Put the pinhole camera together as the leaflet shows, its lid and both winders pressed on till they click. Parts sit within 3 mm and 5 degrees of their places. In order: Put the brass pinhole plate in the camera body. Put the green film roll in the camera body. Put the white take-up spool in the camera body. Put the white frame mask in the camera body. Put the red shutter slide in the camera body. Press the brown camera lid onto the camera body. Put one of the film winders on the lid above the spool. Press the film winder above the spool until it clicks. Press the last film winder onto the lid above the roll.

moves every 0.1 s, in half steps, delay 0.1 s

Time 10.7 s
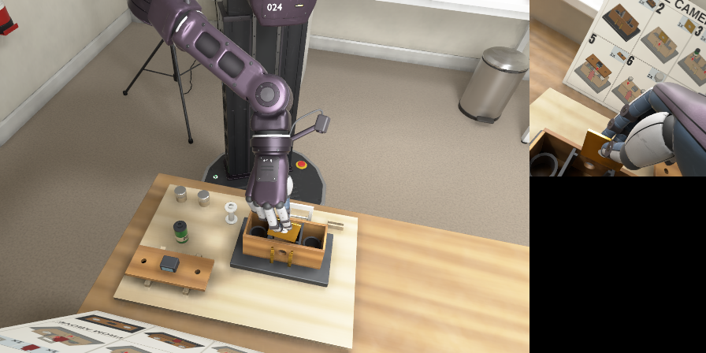C547 R514629344524596488475494403000t513533605i520545606m506545605r492535551l482534546e459568414

R502502499
R503500498
R506500499
R507498501
R510498501500498500500
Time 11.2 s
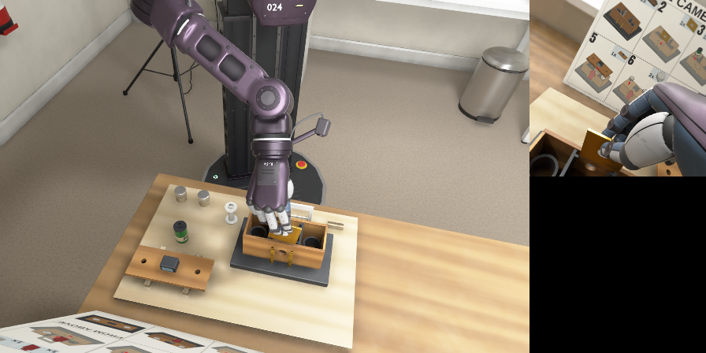C547 R514630343524596488475494403000t513532604i520545606m506545605r492535551l482534546e460569413

R510498501500496500500
R507500501499494498500
R501502502498496497500
R497506502498496492500
R495508503497498490500
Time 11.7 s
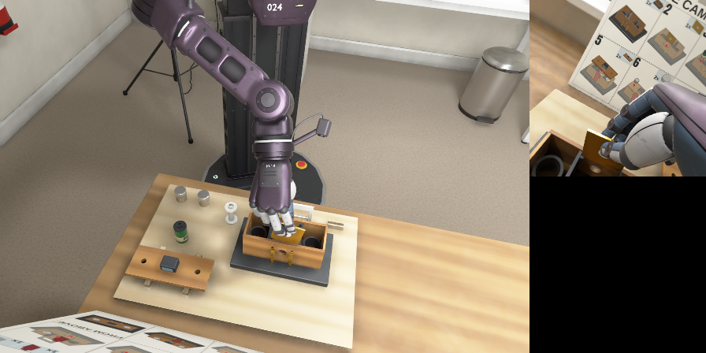C547 R515631343526596488478494403000t513532604i520545606m506545605r492535551l482534546e460569413

R493510504498500488500
R496508505499500489500
R497504504499500494500
hold
hold
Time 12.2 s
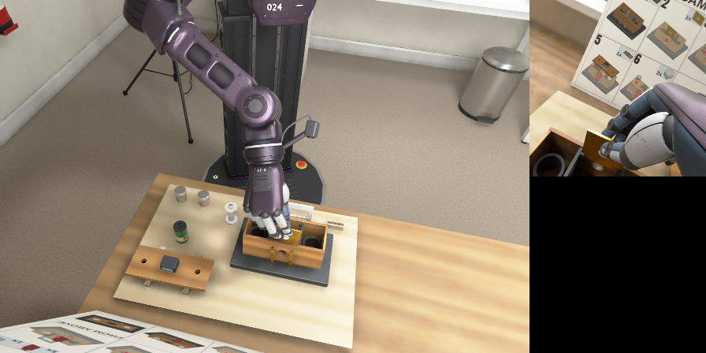C547 R514633343533593487478494403000t513532604i520545606m506545605r492535551l482534546e456572414

R500502504498500497500
R498508505498498492500
R497512504497498490500
R497514504498498492500
R497516504497500495500
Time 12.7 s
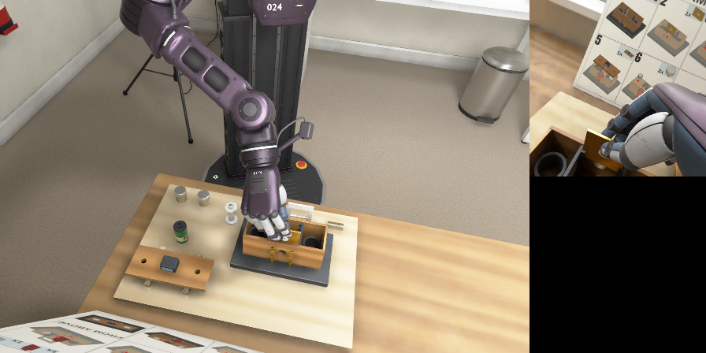C547 R514634343538592486479494402000t513532604i520545606m506545605r492535551l482534546e454573414

R500520504t501505499i500498499m499498499
R502516503t500502500i500499500m500499500
R501508502t500499500i500501500m500501500
Rt500497500i500503500m500503500
Rt500495500i500505500m500505500
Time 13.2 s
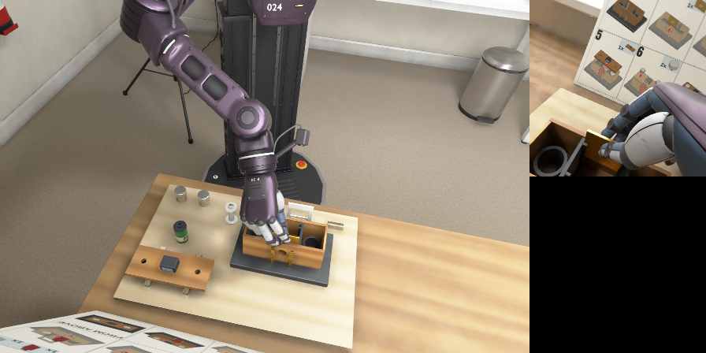C547 R513638343539591485479494403002t513531605i520545606m506546606r492535551l482534546e453576414

Rt500494500i500507500m500507500r500500502l500500501
Rt500497500m500505500r500499503l500499503
Rl500499503
Ri500501500r500499502
R496494505t500490500i500510500m500510500r500500502l500500502
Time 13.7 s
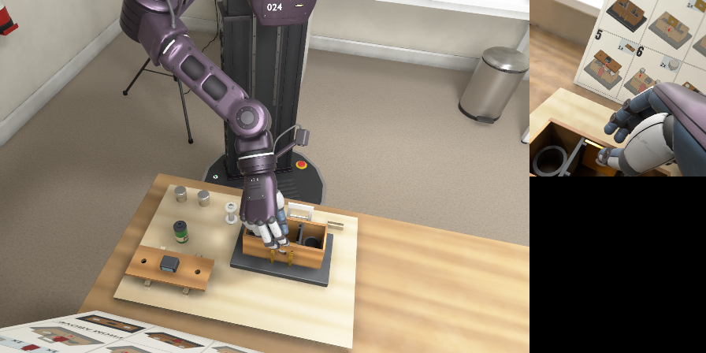C547 R513638343539591485479494403014t513526605i520553606m506552605r492534553l482533549e453576414

R482486508500504500500t499489500i500511500m500511500
R456484515502510499500
R426490523502518499500
R398496531503522498500
R383500537504526500500e414488543
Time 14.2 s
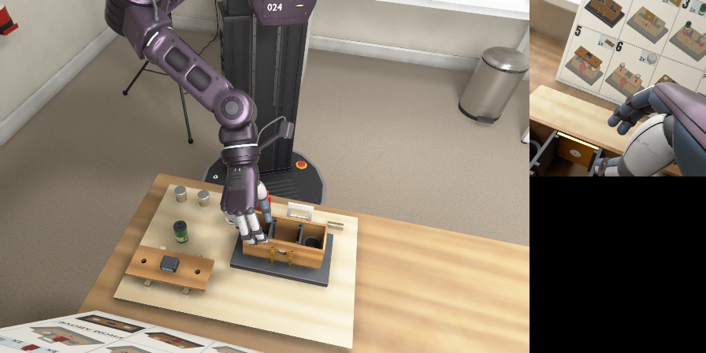C547 R503636346539591483471494405035t512516605i520563606m506563606r492534555l482533550e446575417

R377500538504528500500e418490546
R377504538504528500500e421496551
R381504537504528500500
R391506535506524499500
R418506525504518500500
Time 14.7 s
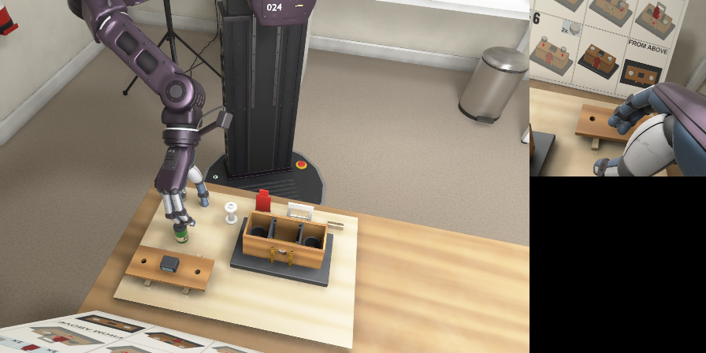C547 R473637355535591477449498414035t512516605i520564606m506563606r492534555l482533550e426574429

R445512517503514501500
R474514507
R490508503500504500500
R498502501
hold
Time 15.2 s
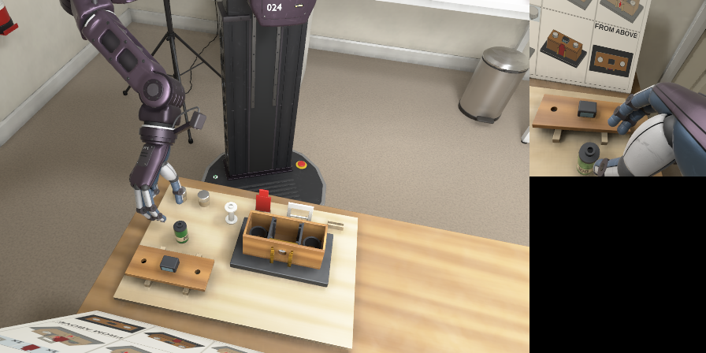C547 R462639357533591476442500418035t512516605i520564606m506563606r492534555l482533550e419575435

hold
R508512498
R511524496
R516536491
R516540491
R516536491
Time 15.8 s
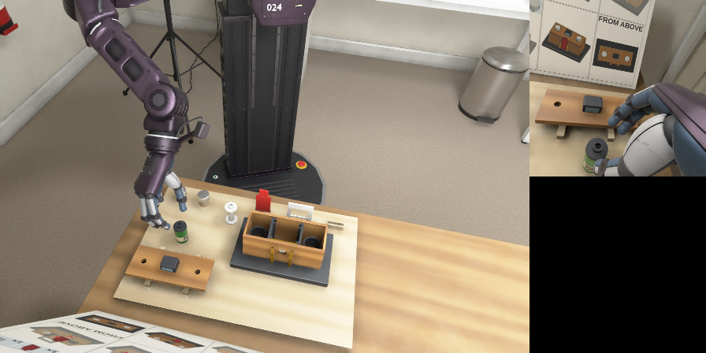C547 R464645356533591476442500418035t512516605i520564606m506563606r492534555l482533550e421577433

R512528493t500507500i500494500m500494500
R508514498
R503506501t500507500i499493500m500494500
R501500502t500506500i499493500m500494500
Rt500505500i500493500m500494500
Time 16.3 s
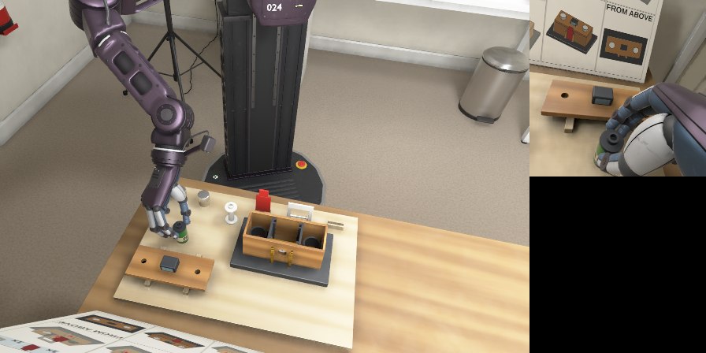C547 R466650355533591476442500419022t512522605i520557606m506557606r492534555l482533550e424580430

Rt500500499i500498499m500497499
Rt501507498i500497499l501500499
Rt501510497r500500498l501500498
hold
Rt501508498i499496499m500497499r500500497l500500498
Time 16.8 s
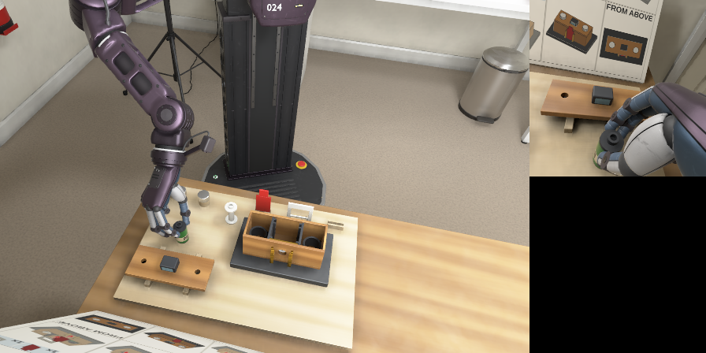C547 R466650355533591476442500418019t512523604i520555606m506556605r492534554l482533549e425580430

R507488501500498500500l500500498
R516470500501496502500r500500498l500500498
R537450497501492502500e510470490
R569434496502486503500t501507499r500501498l500501499
R596422492503480505500
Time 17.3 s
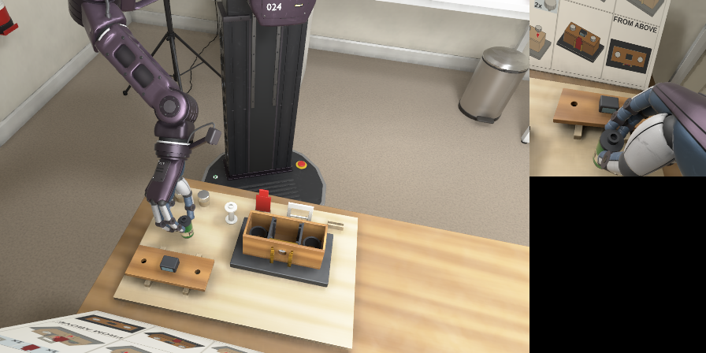C547 R471643354533592478445500416019t512524604i520555606m506556605r492534551l482533546e425577429

R612418491504478507500
R615428489504476507500
R616450490504476507500
R596478492503480505500
R564504496500486504500e549498477
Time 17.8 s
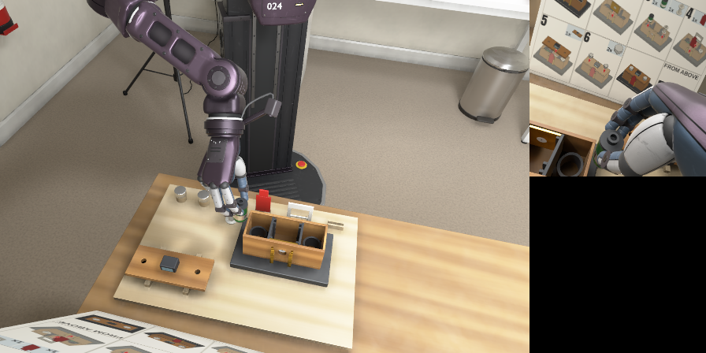C547 R497628352531594487462500407019t512523605i520555606m506555605r492535550l482534546e439568421

R531516499e525500491
R512512500
R504504503
hold
hold
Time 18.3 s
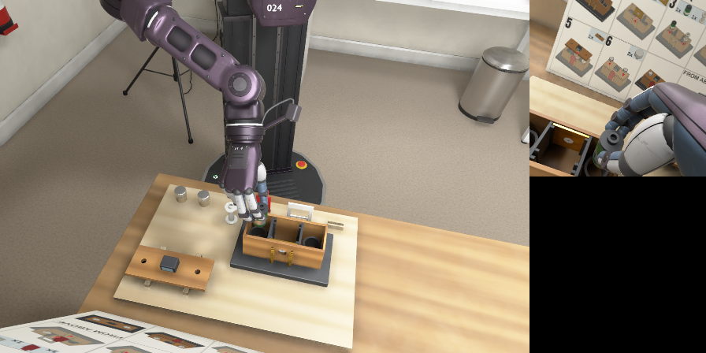C547 R504630351531594488466499406019t512523605i520555606m506555605r492535550l482534546e446568417

R501498502
hold
R501500502501500502500
R504506500501498511500
R507514501504498520500
R509522500506500524500
R511524499507500521500
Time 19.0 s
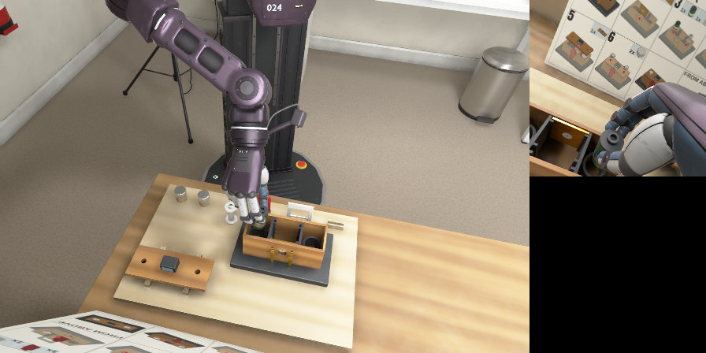C547 R504632351523597491467499406019t512523605i520555606m506555605r492535550l482534546e449568416

R507522501503500514500
R504518503
R499514503
R501510502
R504506503
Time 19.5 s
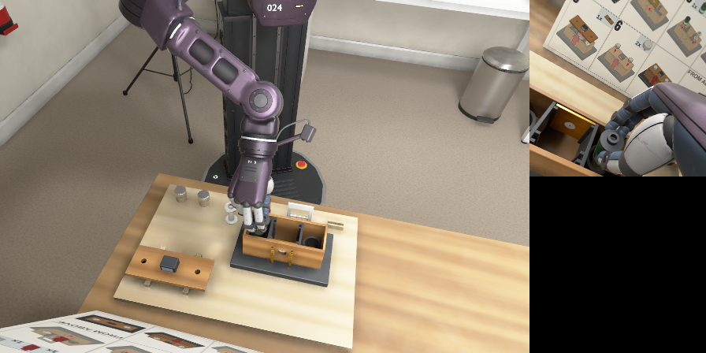C547 R504637351515599493467498406019t512523605i520555606m506555605r492535550l482534546e455570414

R505502502
R505500502499500498500
R504500500498500497500
R499502503498500492500
R496504505495500487500
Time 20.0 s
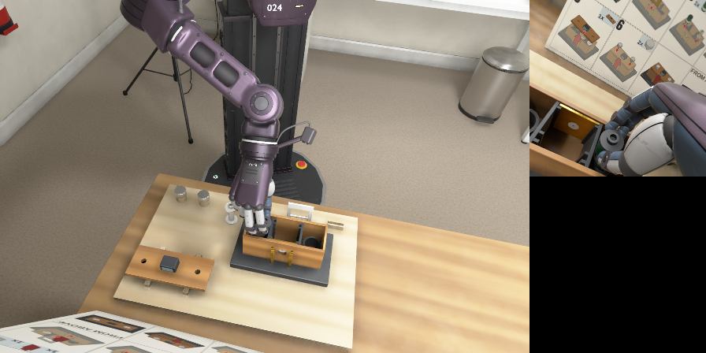C547 R505638351516598492467498406019t512523605i520555606m506555605r492535550l482534546e455570414

R492506507494500481500
R490506506493500479500
R490504506494500481500
R491502505493500483500
hold
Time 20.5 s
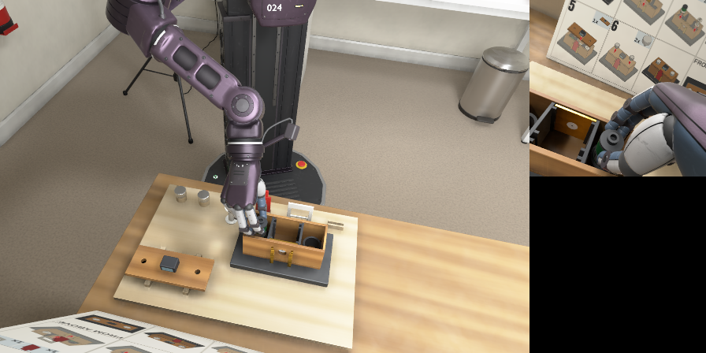C547 R503640351531594488467498406019t512523605i520555606m506555605r492535550l482534546e448573416

hold
hold
Rt501504499i500498499m500498499
R502496503t499500500i500499500m500499500
R502492503t500498500i500502500m500502500
R501490502t500499500
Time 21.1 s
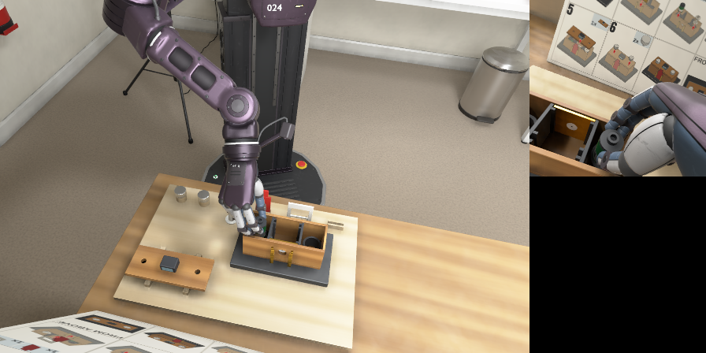C547 R503640351534593486467498406020t512523605i520555606m506556605r492535550l482534546e445574417

R501490502t500498500i500503500m500503500
R501492502t500495500i500505500m500505500r500500501
R501494502t500496500m500503500r500500502l500500501
Rt500498500i500502500
Rr500500502l500500501
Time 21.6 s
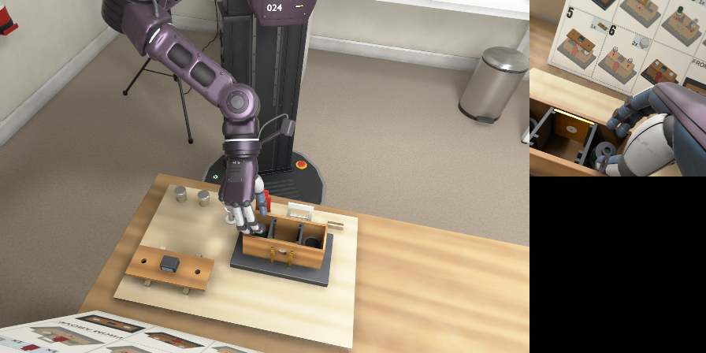C547 R503638351534593486467498406030t512518605i520560606m506561605r492535551l482534546e445573417

Rl500500501
Rr500500502l500500501
R498494508501500502500l500500501
R490490515502498508500r500500502l500500501
R480488530505494518500r500499502l501499502
R466492546509490529500
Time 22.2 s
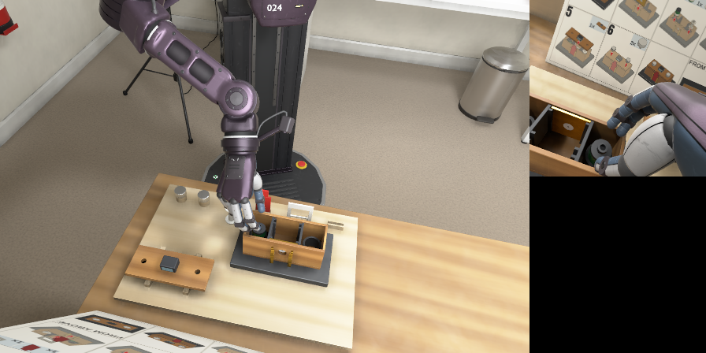C547 R501637353531594487467498405030t512518605i520561606m506561605r492535554l482534548e444572418

R457500558513488536500l500500501
R453506560515488540500l500500501
R464512550512490534500
R476518534508492523500e501486502
R487518518505496513500e502498499
